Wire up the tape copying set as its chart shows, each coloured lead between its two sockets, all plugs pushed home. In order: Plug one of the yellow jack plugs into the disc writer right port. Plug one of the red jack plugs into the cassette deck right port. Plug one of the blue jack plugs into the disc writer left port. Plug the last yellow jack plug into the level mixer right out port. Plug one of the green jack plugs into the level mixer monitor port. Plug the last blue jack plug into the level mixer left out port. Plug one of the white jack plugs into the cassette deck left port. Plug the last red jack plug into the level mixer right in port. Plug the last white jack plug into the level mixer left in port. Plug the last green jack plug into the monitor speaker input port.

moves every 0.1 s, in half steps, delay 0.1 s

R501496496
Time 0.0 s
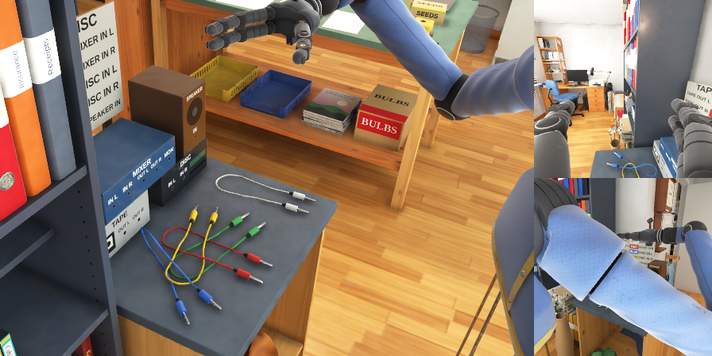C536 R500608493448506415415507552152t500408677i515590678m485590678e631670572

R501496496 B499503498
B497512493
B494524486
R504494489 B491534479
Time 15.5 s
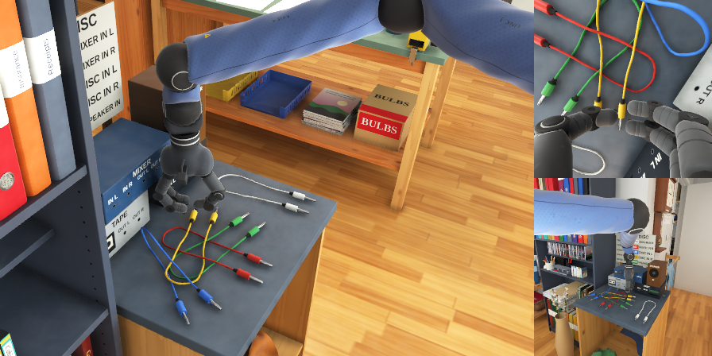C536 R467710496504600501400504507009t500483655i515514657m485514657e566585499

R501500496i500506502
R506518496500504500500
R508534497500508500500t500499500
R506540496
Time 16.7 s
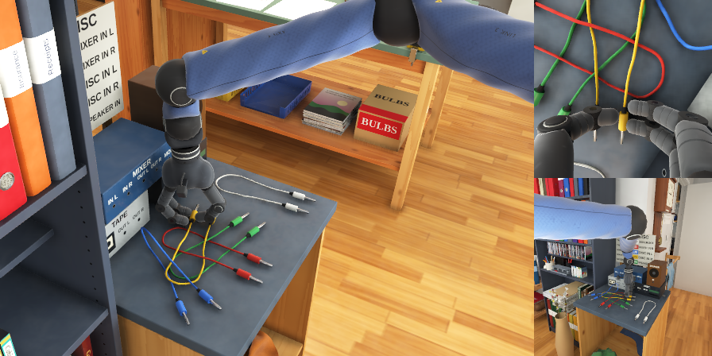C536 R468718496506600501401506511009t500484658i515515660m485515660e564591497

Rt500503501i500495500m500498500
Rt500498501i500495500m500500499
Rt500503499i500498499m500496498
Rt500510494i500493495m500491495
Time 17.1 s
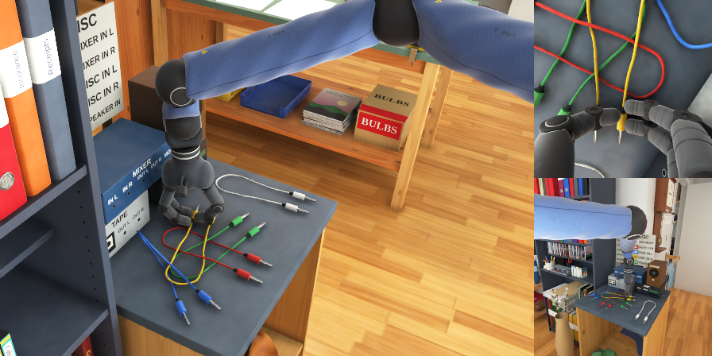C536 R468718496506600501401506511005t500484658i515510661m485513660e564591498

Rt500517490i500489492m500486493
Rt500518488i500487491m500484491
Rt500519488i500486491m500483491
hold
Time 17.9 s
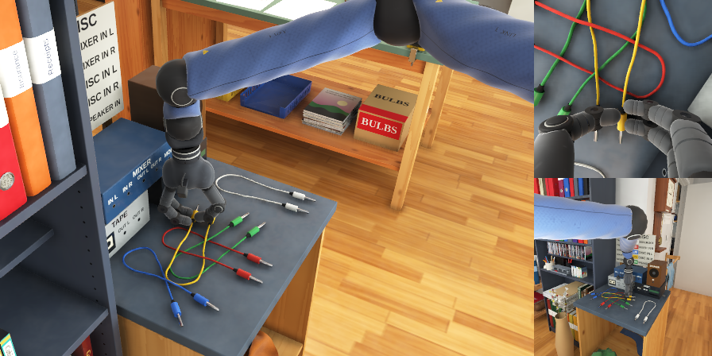C536 R468717496504600502401504510004t500485658i515510660m485513661e567589499

R519468516508464514500
R524476522508454512500
R522480526507450509500e542476525
R520486527507448505500e530474516
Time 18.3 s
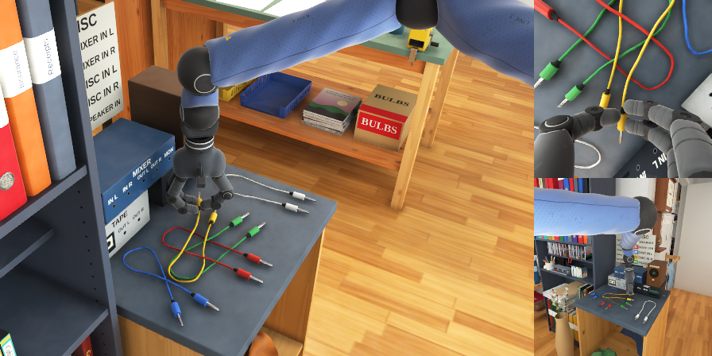C536 R472711500495600508402496481004t500485658i515510660m485513661e578582506

R519488529506446502500
R518490531504446500500
R517492533503446497500
R515496532502446494500
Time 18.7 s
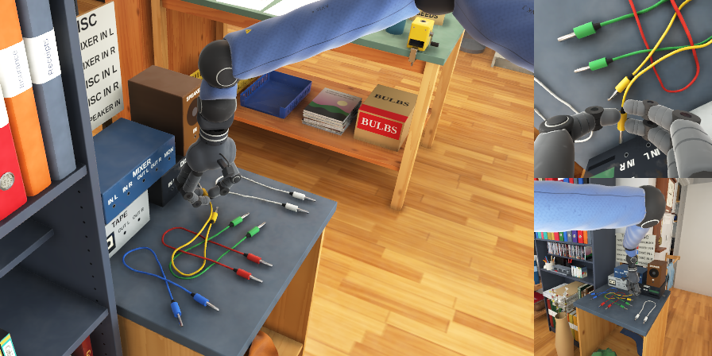C536 R476709508490599509418497443004t500485658i515510660m485513661e584577509

R514498531500450494500e494492498
R509500527497454492500e484492492
R505500526495460491500e478508489
R499504523497470492500e480534492
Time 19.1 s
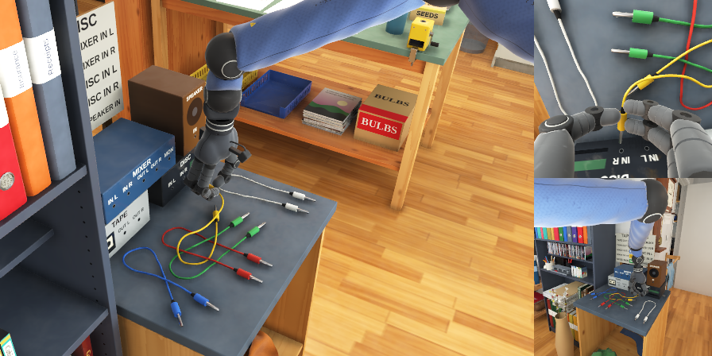C536 R478710515493600504445500416004t500485658i515510660m485513661e583576509

R490502520498480495500
R486504514498490495500
R487502506501496498500
R493498502
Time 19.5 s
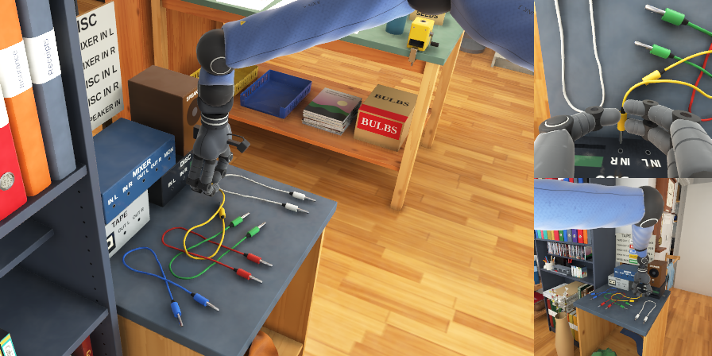C536 R476711519497600501457499410004t500485658i515510660m485513661e579579507

hold
hold
R501498496500500500500
hold
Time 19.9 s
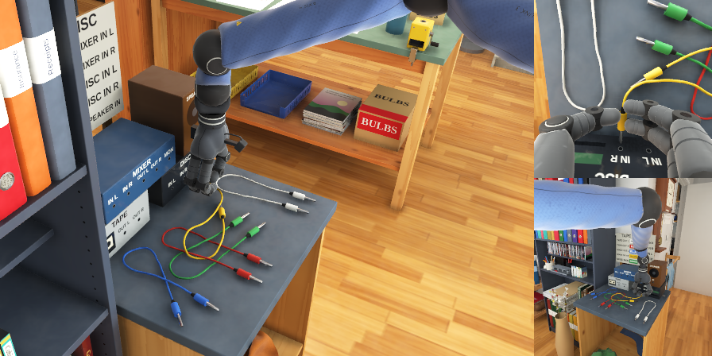C536 R475711519497600502457500410004t500485658i515510660m485513661e578579506

hold
hold
R499496497
R494496500
R492498499
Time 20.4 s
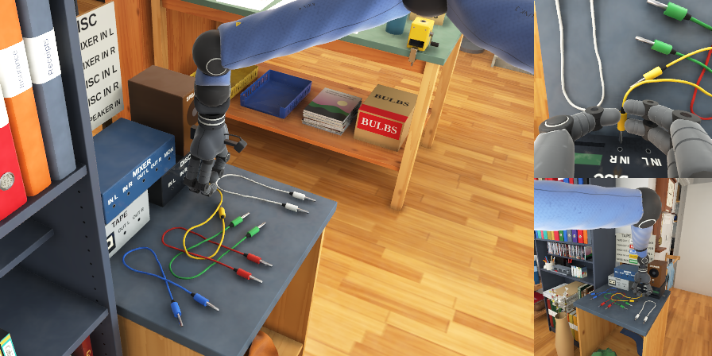C536 R475711519497600501457500410004t500485658i515510660m485513661e577579506

R490498498
R489496500501502503500
R490496503
R492496503
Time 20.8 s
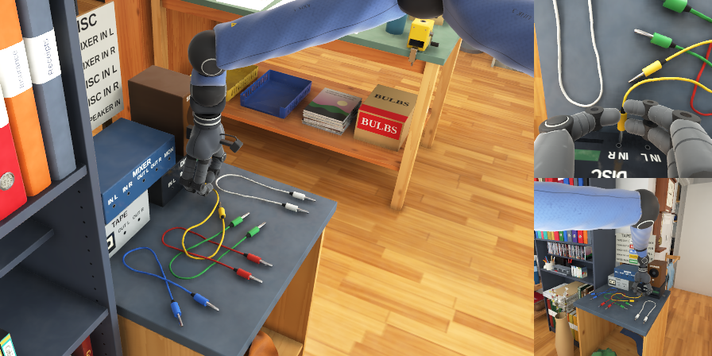C536 R472712520496600502456500410004t500485658i515510660m485513661e576580505

R492496503
R492496503
R491496501
R491496501
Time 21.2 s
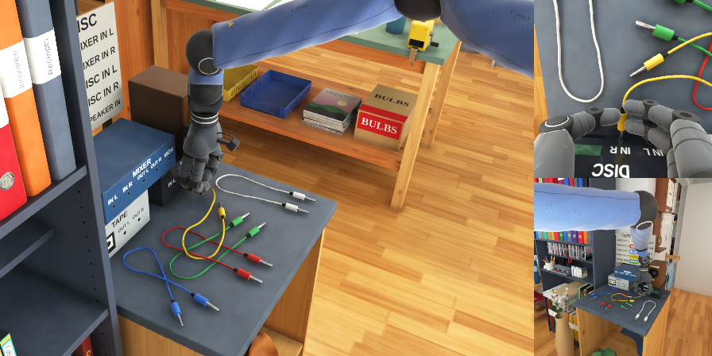C536 R470712521496600502456500410004t500485659i515510660m485513661e574581504

R489496502
R489496502
R489496502
R489496502
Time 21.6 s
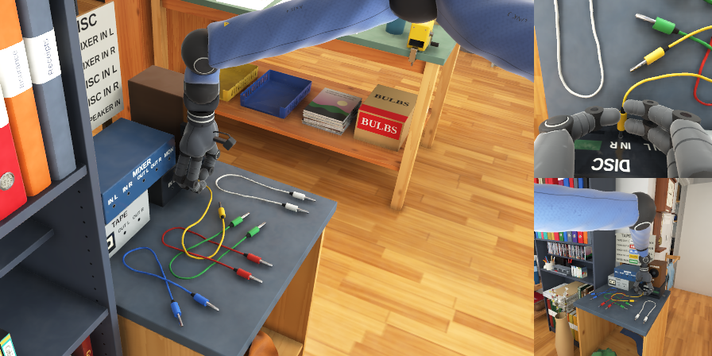C536 R468712522496600502456500410004t500485659i515510660m485513661e572581502

R489496502501500503500
R488496504503498503500
R485496505503498503500
R483496506
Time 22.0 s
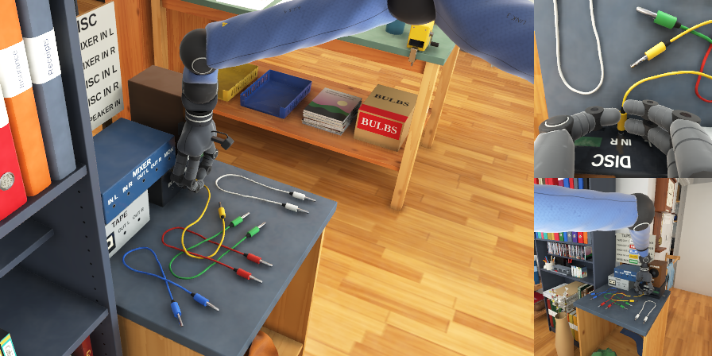C536 R467712523495600502456500410004t500485659i515510660m485513661e571582502

R485496505501500503500
hold
R494494500501500503500
hold
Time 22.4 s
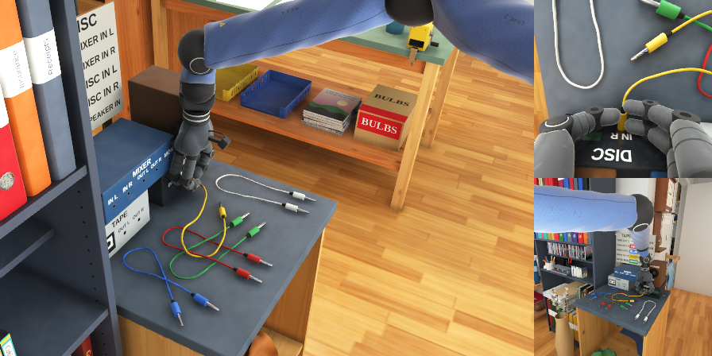C536 R465712524494600503456500410004t500485659i515509660m485513661e571582502

hold
R497496497t500519488i500485491m500482490
R502496494t500515491i500490493m500487492
Rt500504496i500500497m500497496
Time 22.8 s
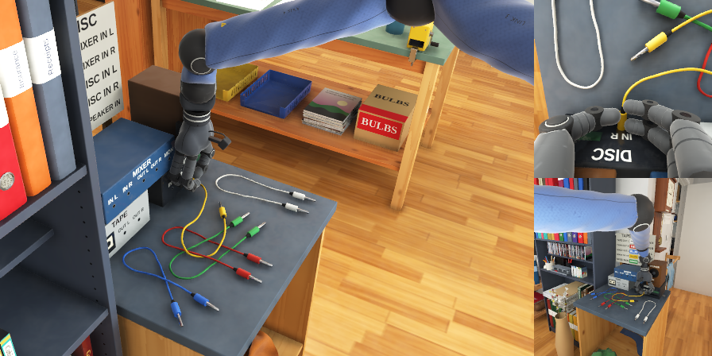C536 R465712524493600503456500410004t500485659i515509660m485513661e571582502

R505494493502498501500t500496500i500508499m500505499
R519478484504494506500t500494500i500510500m500506499
R534460473508488512500t500496501i500507502m500504501
R535464466514472514500t500495500i500506501m500505501
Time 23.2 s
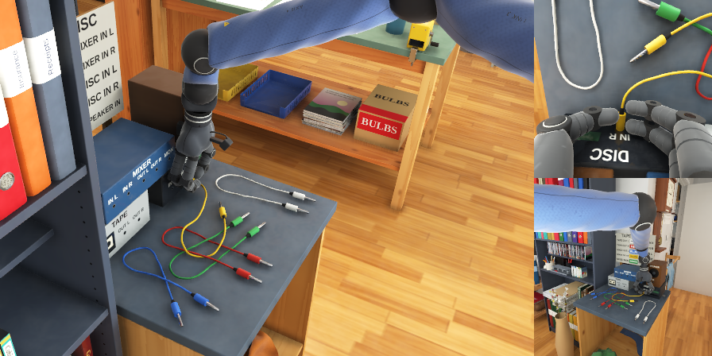C536 R468709522490599506459501409014t500481659i515517660m485517660e580578508

R524478460519458512500t500497500
R516488459520450508500t500498500e538496519
R515490456519448505500m500501500e538508519
R519490458517448505500e533498515
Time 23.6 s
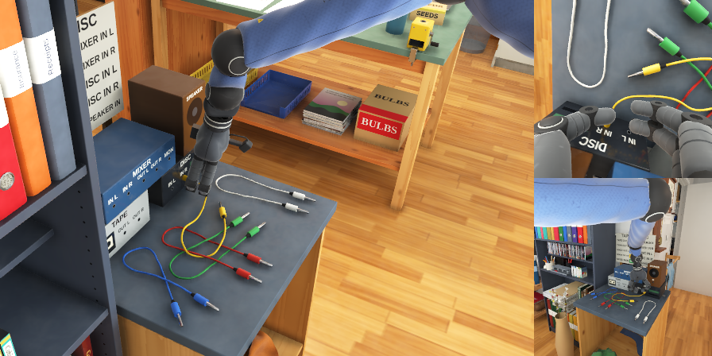C536 R472705514478596515490513401021t500477659i515521660m485521661e591575513

R519488456518444503500e526488510
R519488456520444499500e525508512
R520492454520446497500e522512511
R519494456521446495500
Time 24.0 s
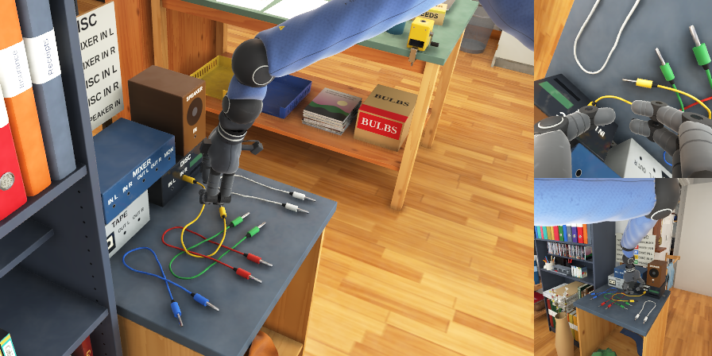C536 R476703505470594519531528409021t500477659i515521660m485521660e597574515

R519494452519444495500
R520494450516444491500
R520494450516444487500e503512503
R520498450517444485500
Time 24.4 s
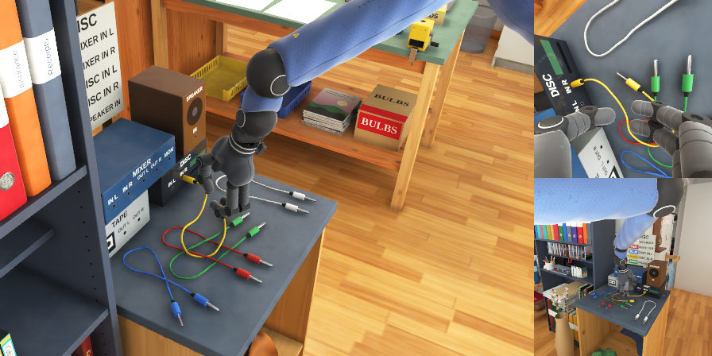C536 R480702496467592519563537432021t500477659i515521660m485521660e598571515

R522500450516444487500
R520498450518444488500
R520498450517444489500e494506498
R519502452513444488500e503520503
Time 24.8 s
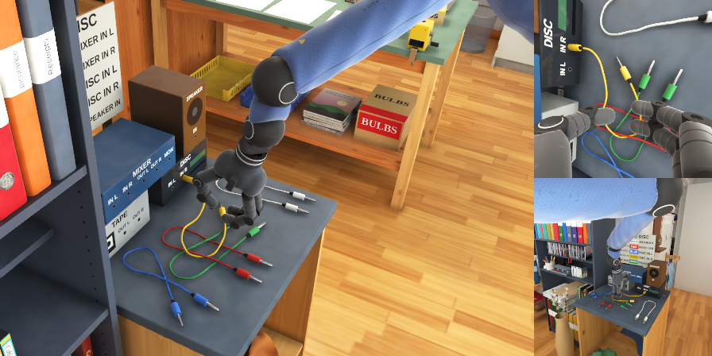C536 R485702484468593518590535476021t500477659i515521660m485521660e596571515

R519504456510444487500
R517502457508446484500
R515504456505448481500
R515506456504448480500
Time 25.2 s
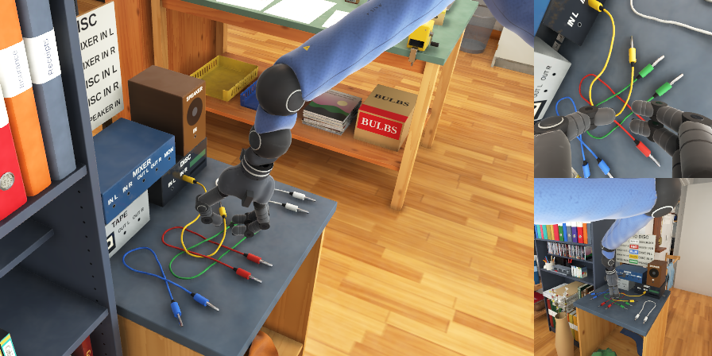C536 R489704474472595513595525519021t500477659i515521660m485521660e593570513

R514506458504446480500e478514491
R515506463501448481500e483522495
R514508465497450480500e469506486
R511506466495454479500
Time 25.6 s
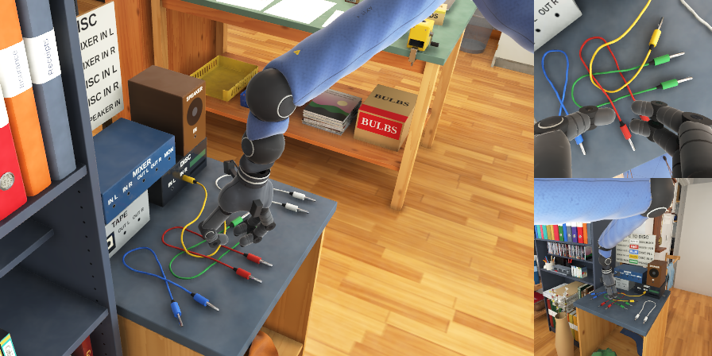C536 R492706466481598506584513553021t500477659i515521660m485521660e590572512

R511508466494456476500
R507508471495464479500
R507510477498472484500
R505516487499482491500
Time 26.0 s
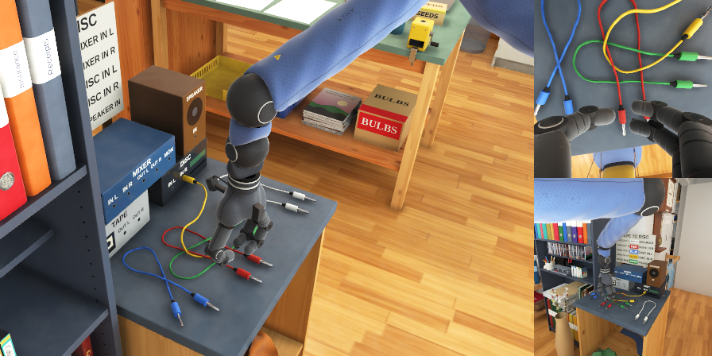C536 R494709459497600499563503577021t500477659i515521660m485521660e580570507

R503518493500492496500
R501512496
hold
hold
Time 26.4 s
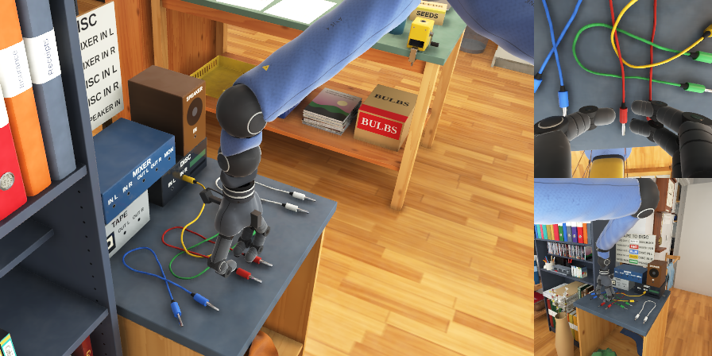C536 R495712457501600499556500583021t500477659i515521660m485521660e576572504

hold
R502512494500494500500
R503526493500490500500
R500528494500492500500
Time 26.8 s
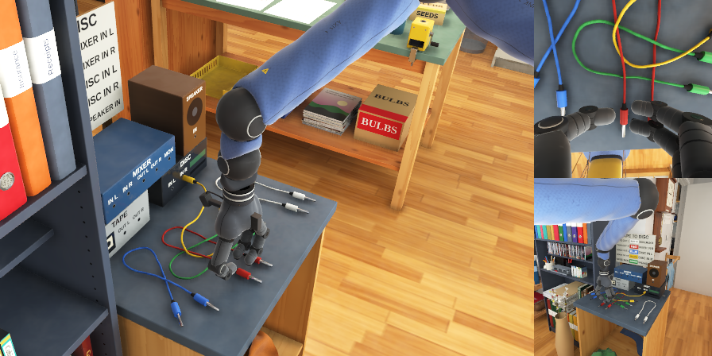C536 R495716457502600498553500585021t500477659i515521660m485521660e575573504

R500522496
R501510496
R503502497
hold
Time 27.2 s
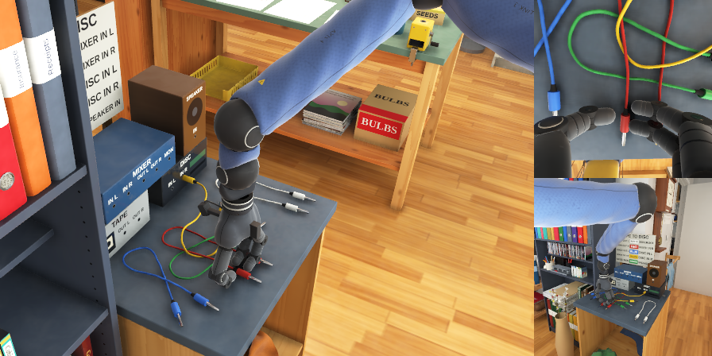C536 R495719456502600499552500586021t500477659i515521660m485520660e574575503

R503500499500500500500t500506500i500495500m500496501
hold
Ri500495500m500496501
Rt500504500i500495500m500495500
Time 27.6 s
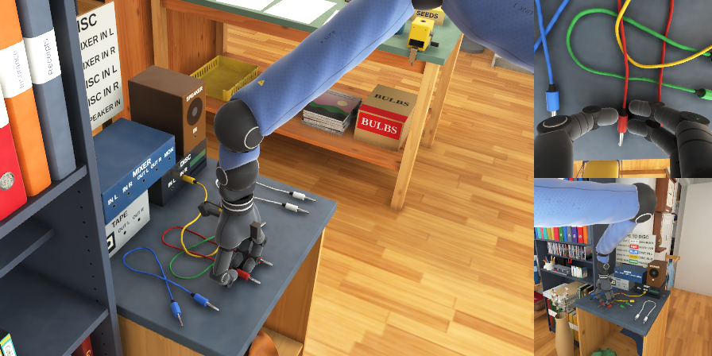C536 R495719457502600499552500586011t500483659i515517660m485516660e574575503

Rt500498500i500495500m500499500
Ri500495500
Ri500495500
Ri500495500
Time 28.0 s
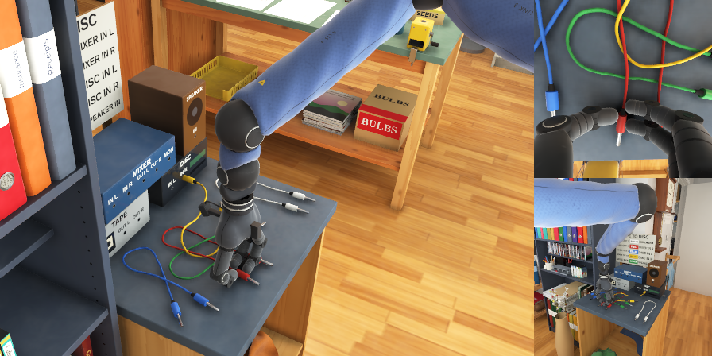C536 R495719457502600499552500586009t500481659i515511660m485515661e574575504

Ri500495500
Ri500494500
Rt500505498i500497498m500497498
Rt500512494i500493495m500491495
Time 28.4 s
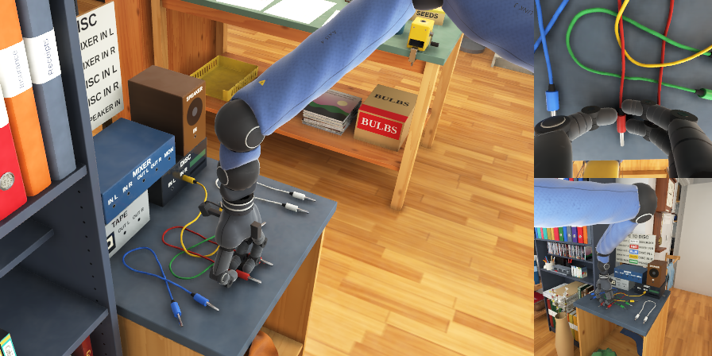C536 R495719457502600499552500586008t500480659i515507661m485515661e574575504

Rt500519489i500488491m500485492
Rt500519489i500486491m500484492
hold
Rt500518489i500485491
